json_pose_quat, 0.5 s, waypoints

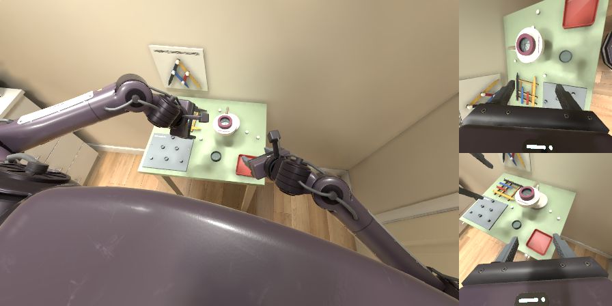R 415 28 207, 53 45 -72, 66 -75 1, 72. L 468 269 210, 50 -5 -86, -86 -9 -50, 85. Camera 114 23 758, 45 15 -88, 31 -95 0
{"right": {"position": [0.415, 0.028, 0.207], "rotation": [0.127, -0.867, -0.327, -0.353], "gripper": 0.072}, "left": {"position": [0.468, 0.269, 0.210], "rotation": [0.160, -0.707, 0.656, -0.208], "gripper": 0.085}}

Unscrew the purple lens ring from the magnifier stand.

{"right": {"position": [0.444, 0.088, 0.194], "rotation": [0.155, -0.835, -0.304, -0.432]}, "left": {"position": [0.526, 0.217, 0.196], "rotation": [0.083, -0.512, 0.853, -0.063]}}
